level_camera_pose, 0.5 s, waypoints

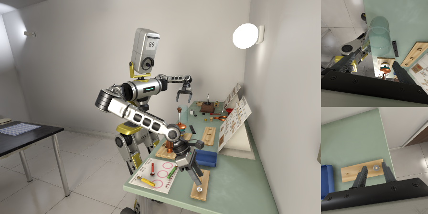R 132 437 533, 47 87 -18, -37 1 -93, 42. L 183 316 1367, -30 87 -40, 80 0 -60, 109. Base. Camera 1314, -1 26 97, 100 5 0
R533609383547587482463501407042 L546579592470587460580500440109 B500500500

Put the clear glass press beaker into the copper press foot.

L546598592469586460580500440109
